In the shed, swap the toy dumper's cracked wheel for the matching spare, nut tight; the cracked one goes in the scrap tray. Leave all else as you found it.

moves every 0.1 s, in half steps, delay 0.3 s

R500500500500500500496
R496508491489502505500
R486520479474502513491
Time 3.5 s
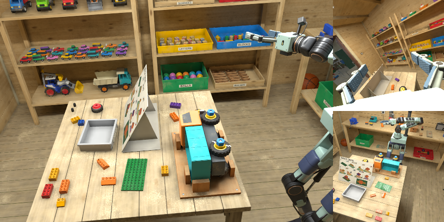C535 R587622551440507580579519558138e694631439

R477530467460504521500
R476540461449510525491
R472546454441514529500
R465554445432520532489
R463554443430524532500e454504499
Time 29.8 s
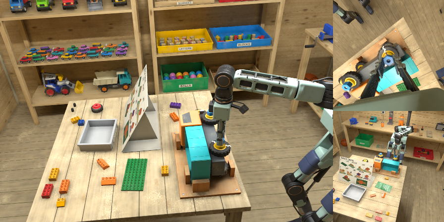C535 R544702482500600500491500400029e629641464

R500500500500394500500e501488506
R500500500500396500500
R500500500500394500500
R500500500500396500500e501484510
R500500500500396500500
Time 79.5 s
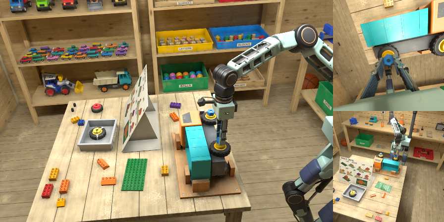C535 R544701482500600499507501600029e621616521

R500502500501608497500
R500502500501610497500
R500502500500610500500e504492482
R500502500499612498500
R500502500499610498500
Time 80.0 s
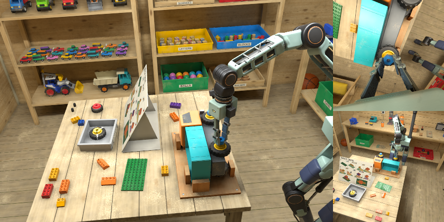C535 R544702482500600499590500544029e624611514

R500502500501612497500
R500502500501610497500
R500502500499612498500
R500502500499612498500
R500502500499610498500
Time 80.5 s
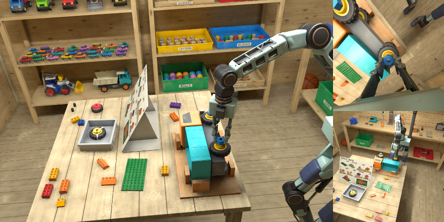C535 R544702482499600499583500444029e625609508

R500502500499610498500
R500502500499610498500
R500502500499610498500
R500502500499610498500
R500502500499610498500
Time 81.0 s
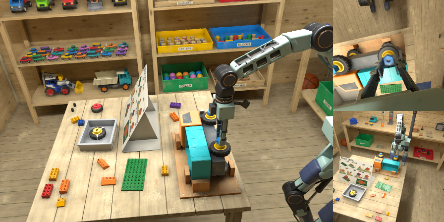C535 R544702482499600499492499400029e627607500

R500502500499608498500e501500485
R500502500499610498500
R500502500499610498500
R500502500499612498500
R500502500499610498500
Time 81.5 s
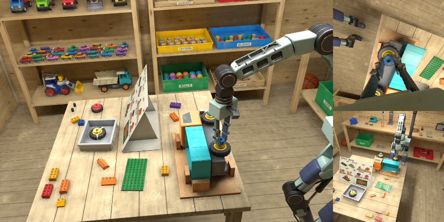C535 R544702482499600500410499456029e627607494

R500502500499608498500
R500502500499612498500
R500502500499610498500
R500502500499604498500
R500502500499572498500
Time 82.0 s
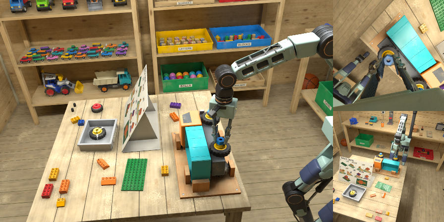C535 R544702482499600500417500556029e628607488

R500502500499536498500
hold
R500500500499504498500
hold
hold
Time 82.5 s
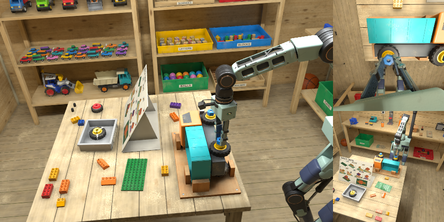C535 R544702482500600500470500595029e628608484

R500500500499500498515
hold
hold
hold
R499500498500492500500
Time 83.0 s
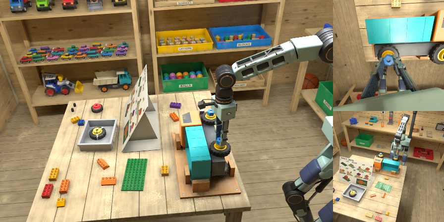C535 R544702482500600500471500596034e628608484

R500500500500452500500
R498500501501412502500
R499500503499394503500
R500500500500390500500
R500500500500388500500e496498531
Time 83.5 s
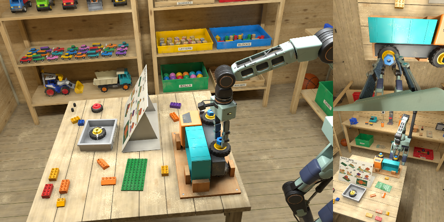C535 R544702482500600500448500586044e628607486

R500500500500388500500
R501500502500388500500
R500500500500388500500
R499500498500390500500
R500500500498390501500
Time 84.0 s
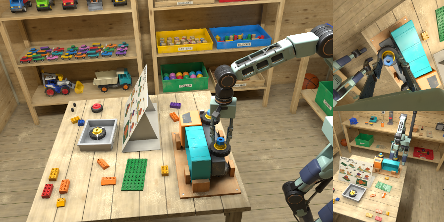C535 R543702482499600500400499498044e627607493

R500502500500388500500
R501500502500390500500
R500500500500390500500
R500500500500390500500
R500500500500390500500
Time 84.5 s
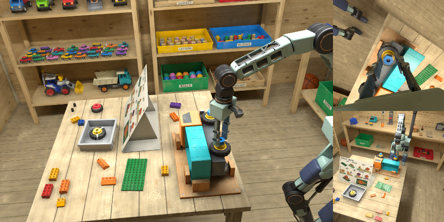C535 R543702482499600500452499412044e627607499

R500500500500390500500e492508531
R500500500500390500500
R500500500500388500500
R500500500500390500500
R500500500500390500500
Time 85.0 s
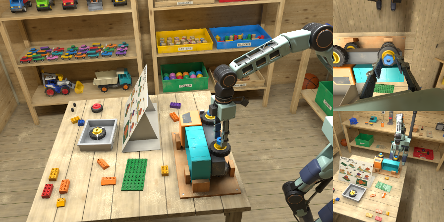C535 R544702482500600499551499414044e625609507

R500500500500390500500
R500500500500388500500
R500500500500388500500
R500500500500388500500
R500500500500390500500e491516529
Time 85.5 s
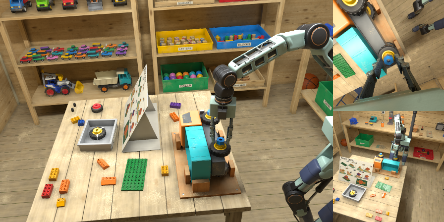C535 R544702482500600499600500501044e624611513

R500500500500390500500
R500500500500390500500
R500500500500390500500
R500500500500390500500
R500500500500396500500
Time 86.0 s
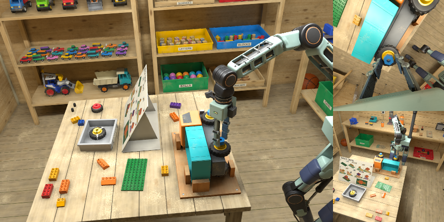C535 R544702482500600500549500587044e621615520

R500502500500438500500
R500500500500478500500
hold
R500500500499500498460
R500500500499502498460
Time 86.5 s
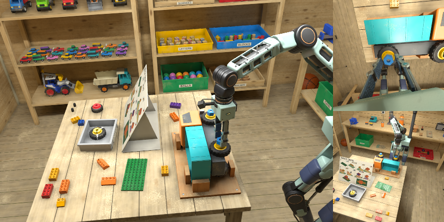C535 R543702482500600500471500596045e620618524

R500502500500502500460
R500500500500500500468
R500500500
hold
hold
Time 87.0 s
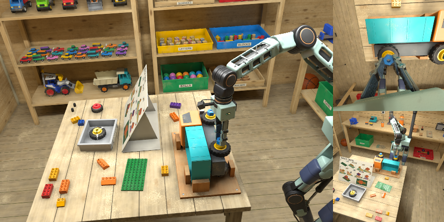C535 R544702482500600500470500596030e620618524

hold
R500500500500546500500
R500500500500592500500e508486487
R500500500500608500500
R500500500500608500500
R500500500500612500500
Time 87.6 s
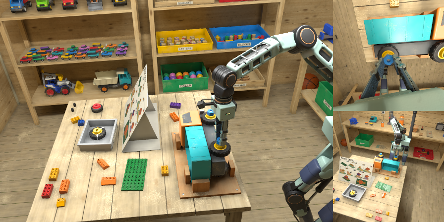C535 R544702482501600500494500600029e620617522

R500500500500610500500
R499500498502608499500
R499500498502610499500
R500500500502610499500
R500500500502610499500e506492481
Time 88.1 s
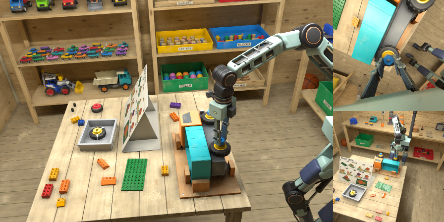C535 R544702482500600499582500557029e623612515

R500500500502610499500
R500500500499608498500
R500500500499610498500
R500500500501608497500
R500500500501608497500
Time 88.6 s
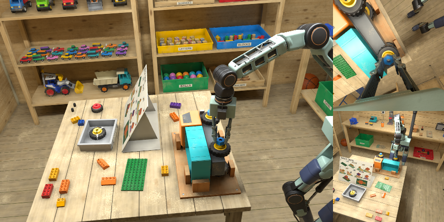C535 R543702482500600499591500458029e625609509

R500500500499610498500
R500500500499610498500
R501500502499610498500
R501500502499608498500
R501500502499608498500
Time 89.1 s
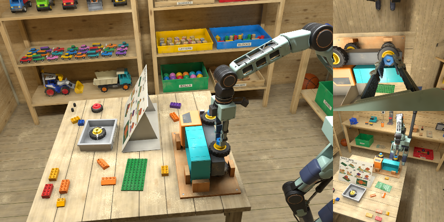C535 R543702482499600499510499400029e626607502

R500500500499608498500
R500500500499610498500
R500500500500608500500
R501500502500610500500e501500485
R501500502500610500500
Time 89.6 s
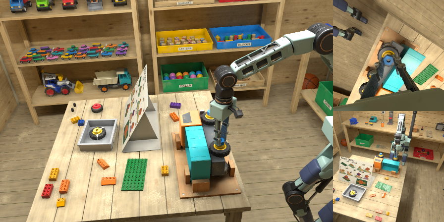C535 R543703482499600500420499440029e627607495

R501500502500610500500
R500500500499610498500
R500500500499608498500
R500500500500608500500
R500500500500602500500
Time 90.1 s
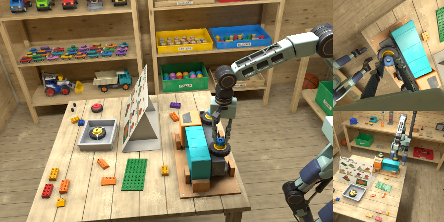C535 R544703482500600500408500539029e628607489

R500500500499572498500
R500500500500536500515
R500498500500514500500
hold
hold
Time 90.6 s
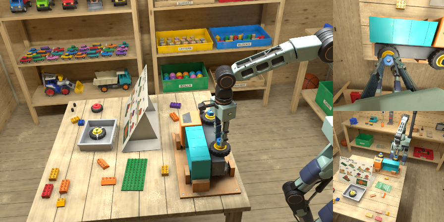C535 R543703482500600500467500594030e628608484

hold
hold
R502502499500454500500
R500502500500408500500
R501500502500390500500
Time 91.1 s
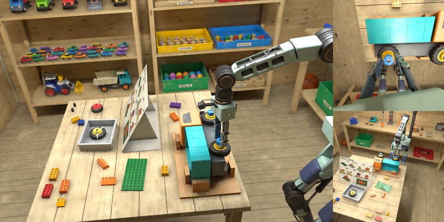C535 R543703482500600500470500595044e628608484

R500498500500388500500
R500500500500390500500
R500500500498390501500
R500500500498390501500
R500500500500390500500
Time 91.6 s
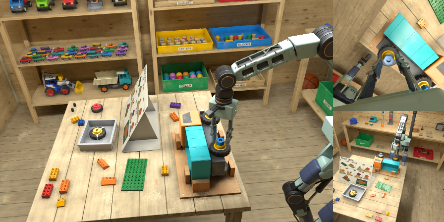C535 R544703482500600500404499529044e628607490

R500502500500390500500e494502530
R500502500500390500500
R501500502500390500500
R500500500500388500500
R498500501500388500500
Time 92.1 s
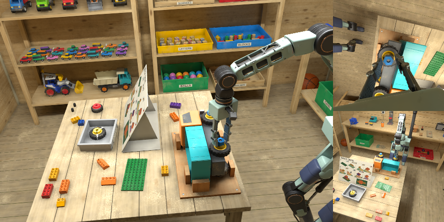C535 R544703482499600499426499432044e627607497

R500500500500390500500
R500500500500390500500
R502500499500390500500
R500500500500388500500
R500500500500390500500e492510531
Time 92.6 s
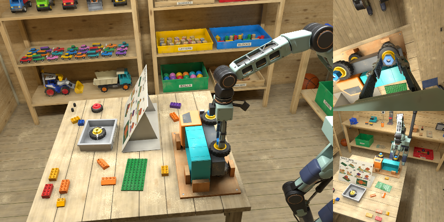C535 R544703482500600499522500402045e626608503

R500500500500390500500
R500500500500390500500
R500500500499390498500
R500502500499390498500
R498500501498390501500
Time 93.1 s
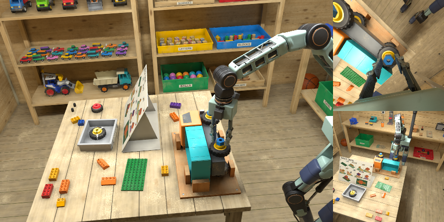C535 R544703482500600499596500471045e624610510

R500500500498388501500
R500500500500392500500
R500500500500390500500
R500500500500390500500e493518528
R500500500500390500500
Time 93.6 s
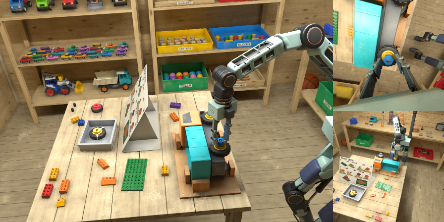C535 R544703482501600499573500568044e622614517

R500502500498392501500
R500500500498398501500
R500500500500434500500
R499500498500478500500
hold
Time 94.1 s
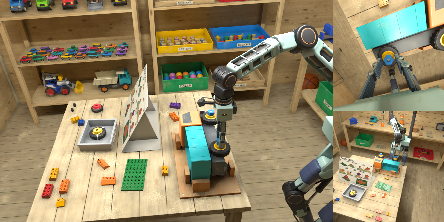C535 R544703482500600500480500598045e620618524

R501500502500502500460
R501500502500502500460
R500500500500500500460
R500500500500500500466
hold
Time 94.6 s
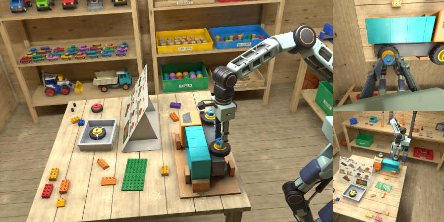C535 R544703482500600500471500596033e620619524

hold
hold
hold
R500500500500544500500
R500500500500590500500
R500500500500606500500
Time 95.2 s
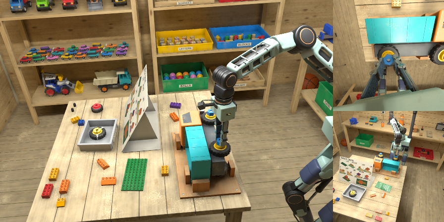C535 R544703482500600500470500596029e620619524

R500500500500606500500e506486481
R500500500502606499500
R500500500500608500500
R500500500500606500500
R500500500502608499500
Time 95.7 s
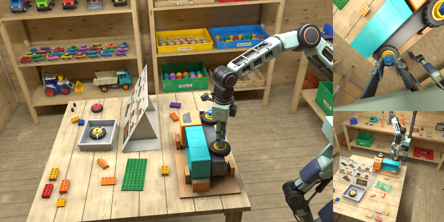C535 R543703482500600499560500580029e622615519

R500500500502606499500
R500500500499606498500
R500500500499608498500
R500500500499608498500
R500500500499608498500
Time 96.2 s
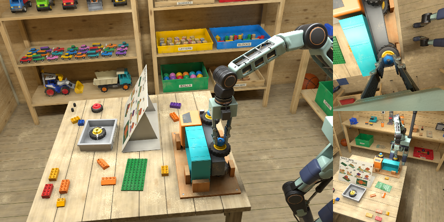C535 R543703482500600499600500493029e624611512

R500500500499606498500e502496482
R500500500499606498500
R500500500499608498500
R502500499499606498500
R502500499499604498500
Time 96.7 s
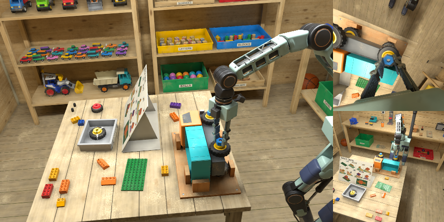C535 R543703482499600499546500411029e625608505

R502500499499604498500
R500500500499606498500
R500500500499606498500
R500500500500606500500
R500500500500606500500
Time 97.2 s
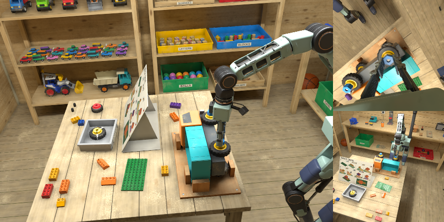C535 R543703482499600500450499413029e627607498

R500500500499606498500
R500500500500606500500
R500500500500606500500e501500485
R500500500500606500500
R500500500500604500500
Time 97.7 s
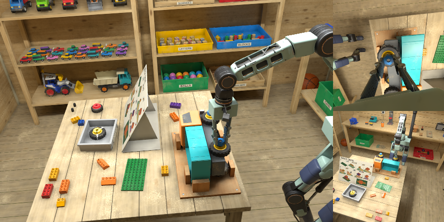C535 R543703482499600500400499496029e627607492

R500500500500594500500
R500500500500576500500
R500500500500562500500
R500500500500552500500
R500500500499540498500
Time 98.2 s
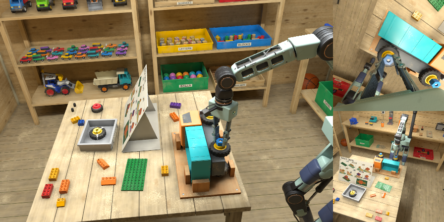C535 R544704482500600500435500576029e628607487

R500500500500532500500
R500500500500526500500
R500500500499520498500
R500500500500514500500
R503500501500510500500
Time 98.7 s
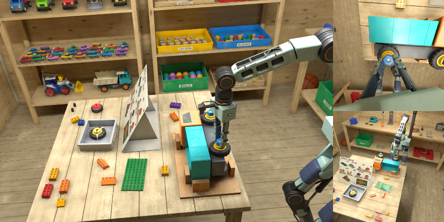C535 R543704482500600500465500594029e628608484

R500500500500500500500
hold
hold
hold
hold
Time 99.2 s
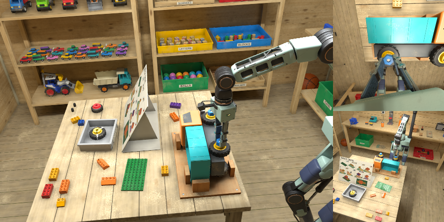C535 R543704482500600500469500595029e627608484

R500500500500498500526
hold
hold
hold
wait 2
R500494500500500500507
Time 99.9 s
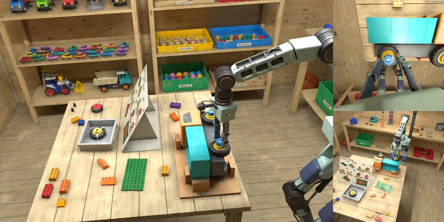C535 R543704482500600500468500595056e627608484

R500474500
R500450500499500503530
R500424500498500511500
R500410500497500522540
R498408501496500536540
R497416499496500542540
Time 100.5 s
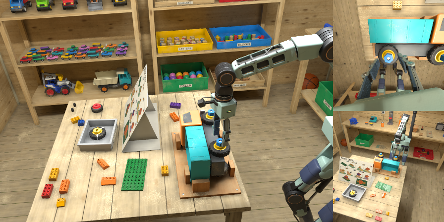C535 R543696482498600499468500595074e632604485

R500436500497500533531
R497460499497500522500
R496486499
R498496501
R500500500
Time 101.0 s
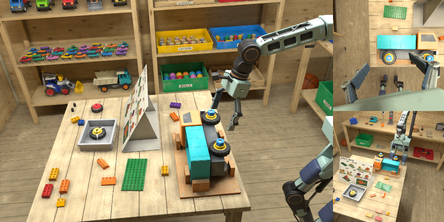C535 R543674482468595496469494595138e652592489

hold
hold
hold
hold
hold
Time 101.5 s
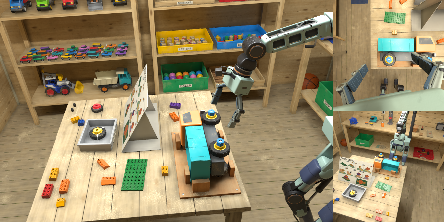C535 R543673482466594496469493595138e653592490

hold
hold
hold
hold
hold
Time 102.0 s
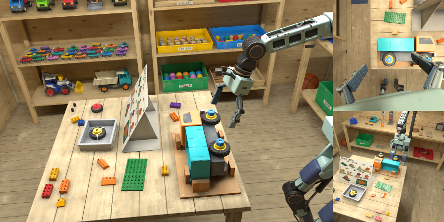C535 R543673482466594496469493595138e653592490

done
